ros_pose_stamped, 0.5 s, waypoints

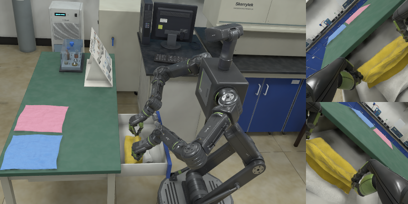R 437 -76 735, 0 1 -100, 99 10 0, 0, tips 16 33 124, 23 45 124, 7 46 125, -10 43 56, -22 42 51. L 440 138 748, 2 -1 -100, -99 12 -3, 0, tips 14 -42 124, 26 -46 124, 7 -47 126, -10 -43 56, -22 -42 51. Base. Camera 626 1366 1918, -16 -82 -55, -99 13 9
right_pose: {position: {x: 0.4369, y: -0.0761, z: 0.7355}, orientation: {x: -0.671, y: -0.742, z: -0.004, w: 0.001}}
right_gripper: {position: 0.0000}
right_thumb: {thumb_x: 0.0159, thumb_y: 0.0328, thumb_z: 0.1239}
right_index: {index_x: 0.0230, index_y: 0.0449, index_z: 0.1239}
right_middle: {middle_x: 0.0075, middle_y: 0.0462, middle_z: 0.1248}
right_ring: {ring_x: -0.0099, ring_y: 0.0431, ring_z: 0.0557}
right_little: {little_x: -0.0217, little_y: 0.0416, little_z: 0.0510}
left_pose: {position: {x: 0.4395, y: 0.1379, z: 0.7476}, orientation: {x: -0.661, y: 0.750, z: -0.013, w: 0.005}}
left_gripper: {position: 0.0000}
left_thumb: {thumb_x: 0.0137, thumb_y: -0.0415, thumb_z: 0.1241}
left_index: {index_x: 0.0258, index_y: -0.0463, index_z: 0.1244}
left_middle: {middle_x: 0.0066, middle_y: -0.0470, middle_z: 0.1255}
left_ring: {ring_x: -0.0100, ring_y: -0.0432, ring_z: 0.0559}
left_little: {little_x: -0.0219, little_y: -0.0417, little_z: 0.0507}
base: {forward: 0.0000, left: 0.0000, turn_left: 0.000}

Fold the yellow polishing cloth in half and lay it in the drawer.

right_pose: {position: {x: 0.4222, y: -0.0730, z: 0.7321}, orientation: {x: -0.670, y: -0.742, z: -0.002, w: 0.002}}
right_thumb: {thumb_x: 0.0176, thumb_y: 0.0543, thumb_z: 0.1157}
right_index: {index_x: 0.0196, index_y: 0.0370, index_z: 0.1199}
right_middle: {middle_x: 0.0044, middle_y: 0.0368, middle_z: 0.1192}
right_ring: {ring_x: -0.0100, ring_y: 0.0434, ring_z: 0.0555}
right_little: {little_x: -0.0212, little_y: 0.0411, little_z: 0.0514}
left_pose: {position: {x: 0.4234, y: 0.1405, z: 0.7388}, orientation: {x: -0.662, y: 0.750, z: -0.012, w: 0.005}}
left_thumb: {thumb_x: 0.0185, thumb_y: -0.0700, thumb_z: 0.1100}
left_index: {index_x: 0.0183, index_y: -0.0339, index_z: 0.1185}
left_middle: {middle_x: 0.0039, middle_y: -0.0330, middle_z: 0.1168}
left_ring: {ring_x: -0.0099, ring_y: -0.0427, ring_z: 0.0559}
left_little: {little_x: -0.0216, little_y: -0.0416, little_z: 0.0507}
base: {forward: 0.0008, left: 0.0000, turn_left: 0.000}
